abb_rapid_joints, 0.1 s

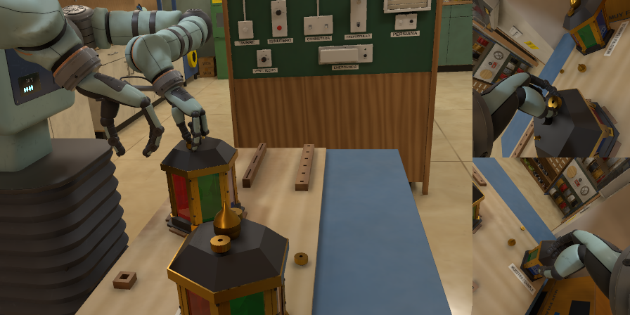R joints 116 100 -112 130 -121 57 -143, 432 -297 289, 0 0 -100, 99 16 0, 28, tips 13 19 104, 18 59 105, 3 59 105. L joints 86 34 -77 116 77 -96 112, 425 -34 202, 0 0 -100, -94 34 0, 5, tips 2 -27 104, 23 -51 106, 6 -38 62. Torso joints 289. Base. Camera 720 -859 491, -23 91 -35, 97 21 -8
T_ROB_R: MoveAbsJ [115.8,99.8,-111.6,130.5,-120.9,56.6,-142.7], vmax, fine, tool0;
T_ROB_R: g_MoveTo 27.5;
T_ROB_R: Set_thumb [12.8,19.3,104.4];
T_ROB_R: Set_index [17.6,59.4,104.9];
T_ROB_R: Set_middle [3.2,59.4,104.9];
T_ROB_L: MoveAbsJ [85.7,34.2,-77.0,115.8,76.6,-95.9,112.4], vmax, fine, tool0;
T_ROB_L: g_MoveTo 4.6;
T_ROB_L: Set_thumb [1.9,-27.3,104.5];
T_ROB_L: Set_index [23.2,-51.3,106.0];
T_ROB_L: Set_middle [5.8,-37.8,62.0];
Set_torso [289.2];
Set_base [0.0,0.0,0.0];

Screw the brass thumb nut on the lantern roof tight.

T_ROB_R: g_MoveTo 27.4;
T_ROB_R: Set_thumb [12.8,19.4,104.4];
T_ROB_R: Set_index [18.4,59.5,104.9];
T_ROB_R: Set_middle [3.2,59.7,105.0];
T_ROB_L: MoveAbsJ [85.6,34.2,-77.0,115.8,76.5,-95.8,112.3], vmax, fine, tool0;
T_ROB_L: g_MoveTo 0.0;
T_ROB_L: Set_thumb [-2.1,-28.3,104.5];
T_ROB_L: Set_index [26.2,-51.3,106.0];
Set_base [-0.1,0.0,0.0];
